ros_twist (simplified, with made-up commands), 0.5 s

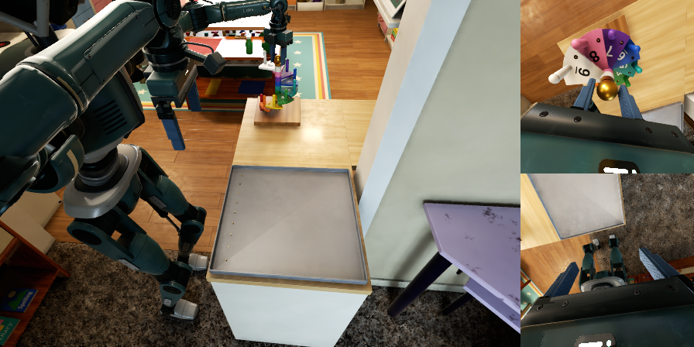R 332 -120 469, 0 0 -100, 0 -100 0, 110. L 470 581 261, 0 -1 -100, 81 -58 0, 42. Base. Camera 531 -547 801, -10 67 -74, 99 10 -4

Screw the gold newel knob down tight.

right_twist: {linear: {x: 0.000, y: 0.000, z: 0.000}, angular: {x: 0.00, y: 0.00, z: 0.00}}
right_gripper: {position: 0.110}
left_twist: {linear: {x: 0.000, y: 0.000, z: 0.000}, angular: {x: 0.02, y: 0.02, z: 2.03}}
left_gripper: {position: 0.042}
cmd_vel: {linear: {x: 0.000, y: 0.000}, angular: {z: 0.000}}
